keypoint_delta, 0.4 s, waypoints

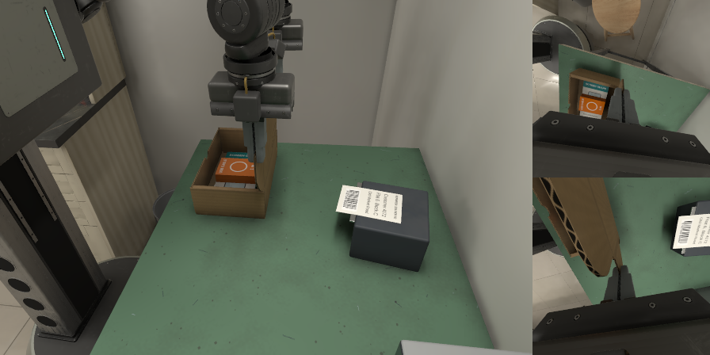R -26 305 454, 0 100 -1, 99 0 -17, 2. L 9 306 725, 0 100 1, 100 0 -7, 2. Base. Camera 474, -2 61 79, 100 3 0

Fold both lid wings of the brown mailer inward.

R485501511509500508493500493 L484500493493500508505500490 B500500500
